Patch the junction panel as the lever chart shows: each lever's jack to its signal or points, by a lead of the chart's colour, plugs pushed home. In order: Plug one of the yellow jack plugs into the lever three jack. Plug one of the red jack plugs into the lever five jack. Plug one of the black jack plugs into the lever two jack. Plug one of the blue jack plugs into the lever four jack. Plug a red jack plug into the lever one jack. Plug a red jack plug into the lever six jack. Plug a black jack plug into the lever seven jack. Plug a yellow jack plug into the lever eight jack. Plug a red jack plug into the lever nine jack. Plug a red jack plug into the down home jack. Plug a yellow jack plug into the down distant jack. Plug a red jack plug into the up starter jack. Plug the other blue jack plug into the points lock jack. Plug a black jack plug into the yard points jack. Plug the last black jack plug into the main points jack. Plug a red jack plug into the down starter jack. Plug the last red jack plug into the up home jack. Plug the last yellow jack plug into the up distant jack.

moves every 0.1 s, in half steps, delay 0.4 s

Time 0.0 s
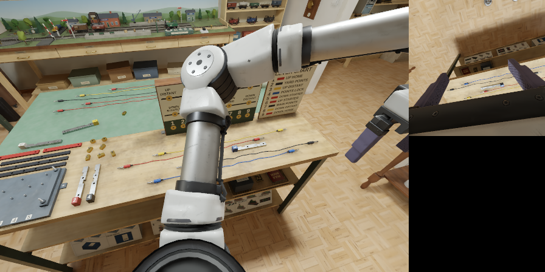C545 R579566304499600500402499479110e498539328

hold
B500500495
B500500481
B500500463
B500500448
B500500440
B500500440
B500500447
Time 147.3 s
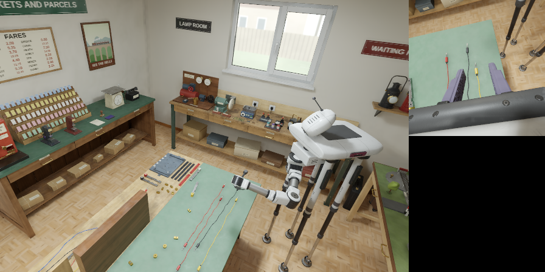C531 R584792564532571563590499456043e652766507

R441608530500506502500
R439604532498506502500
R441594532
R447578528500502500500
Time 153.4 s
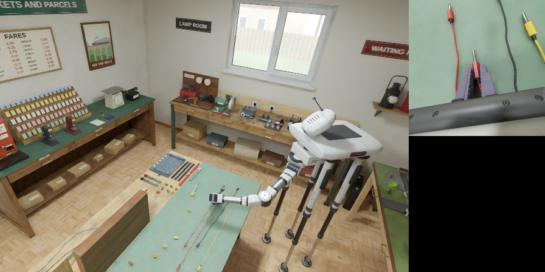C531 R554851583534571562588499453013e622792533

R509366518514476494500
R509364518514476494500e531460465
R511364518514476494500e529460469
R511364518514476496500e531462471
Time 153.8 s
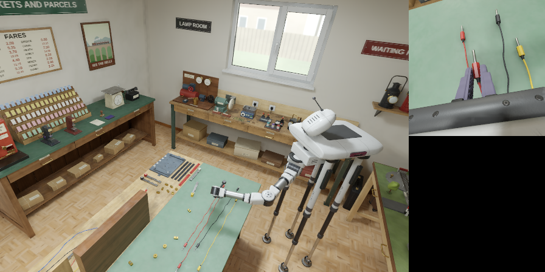C531 R555833583531570564590500456013e625784527

R509366518516476496500e527458475
R509366518516476496500
R509364518516478498500
R509364518516478500500
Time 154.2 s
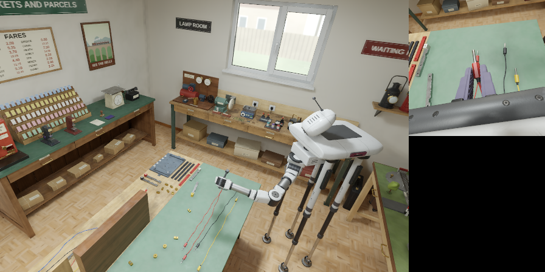C531 R557801588520562576597500474013e631776520

R507364518518480501500
R508366516518480499500e516454490
R508366516518480501500e518450493
R510364516518480501500e516446496
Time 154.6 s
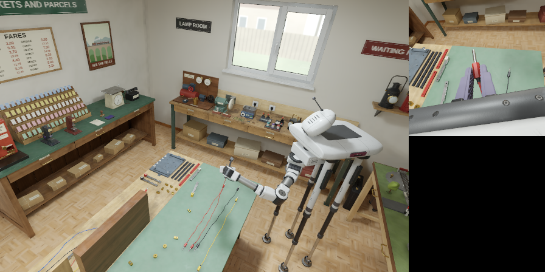C531 R559772592507553584600500492013e637767515

R510364516518482503500
R508364514516482502500
R508364514516484502500
R508364516518484503500
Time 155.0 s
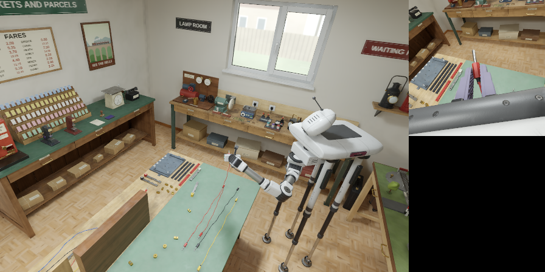C531 R560744596494543590600500507013e640757513

R508366516518484505500
R508366514518482505500e514438514
R510364514518482505500e520432517
R510366514516482506500
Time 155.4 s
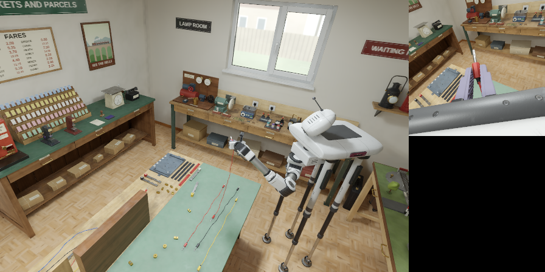C531 R562718598482533593598500519013e643745514

R508378514516486506500
R504396512514488504500e499456526
R502426508510490504500e491478520
R502456504506494502500e492490512
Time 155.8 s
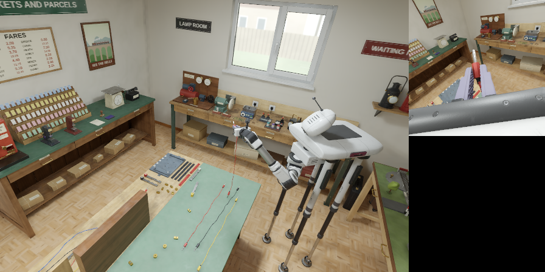C531 R564686602469520593595500532013e645732518

R500480502e496496506
hold
R500500500
hold
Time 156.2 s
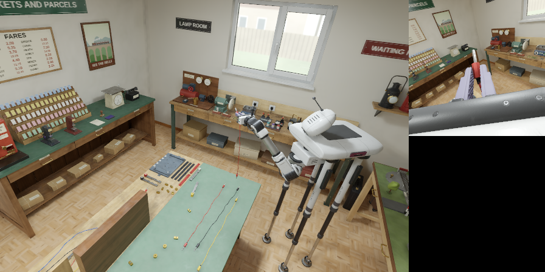C531 R565664605460510591591500541013e645722523

hold
hold
hold
hold
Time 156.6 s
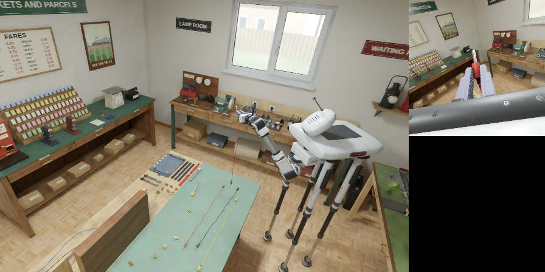C531 R565661605459509591591500541013e645722524

hold
B499499500
B498496498
R500500502500498502500 B495490495
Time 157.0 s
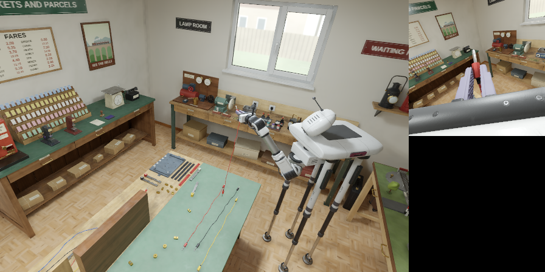C531 R565661605459509591591500541013e645722524

R500500504 B491484492
R502498504500500500500 B488479490
B486475488
B483470486
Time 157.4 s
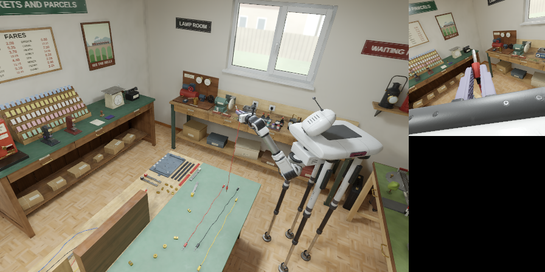C531 R565661606459509591591500541013e645722524

R498502502 B481466484
B479463483
B477461481
B476459480
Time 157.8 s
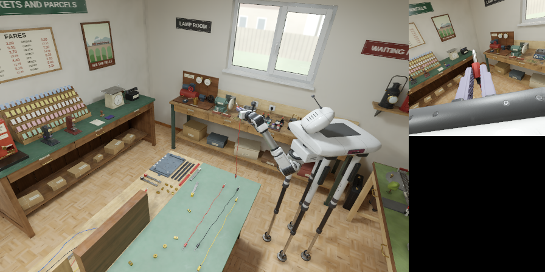C531 R568661620461508592592500539013e645722536

B476457479
B475457479
B475457480
B476458480
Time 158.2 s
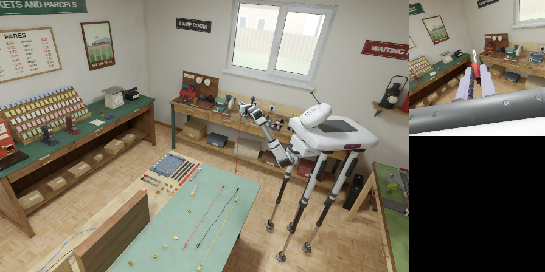C531 R574661646466509594594500534013e647722558

B477460481
B478462482
B480465483
B482468485
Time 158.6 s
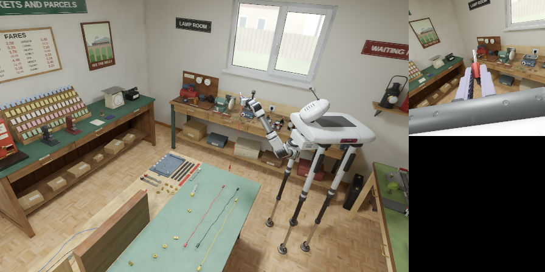C531 R582661673471509595596500529013e651722584

B485473487
B487477489
B490482491
B493488494
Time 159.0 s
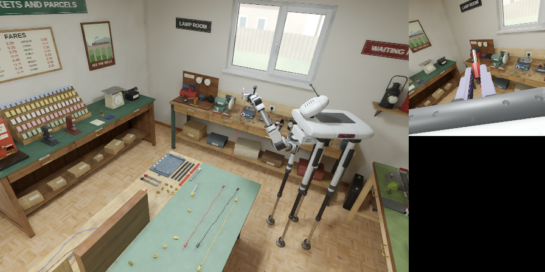C531 R593661704477509597597500523013e655722608

B496493497
B500497499
B506497500
B513493500
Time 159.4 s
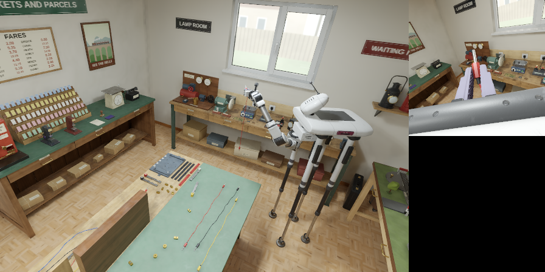C531 R600661720480509598598500520013e659722622

B521487500
B528483500
B535479500
B541476500
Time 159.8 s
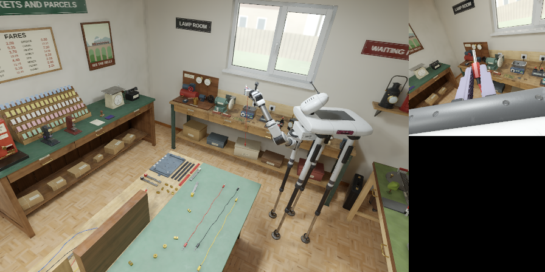C531 R600661723481508598598500519013e658722625

B547472500
B551470500
B555468500
B558466500
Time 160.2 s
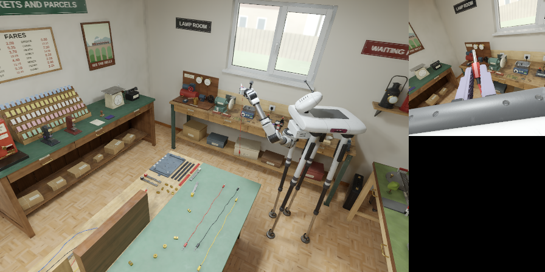C531 R591661728481509598598500519013e647722631

B560464500
B562463500
B562463500
B562464500
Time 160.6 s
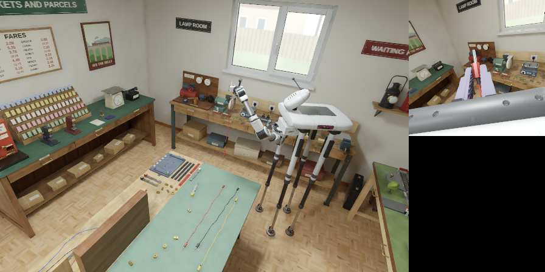C531 R567661742481509598598500519013e626722644

B561465500
B558466500
B555467500
B551470500
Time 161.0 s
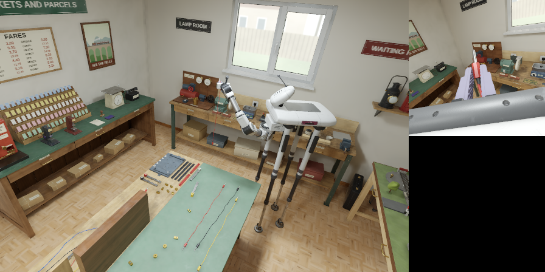C531 R541661757481509598598500519013e600722659

B547473500
B541476500
B535479500
B528483500
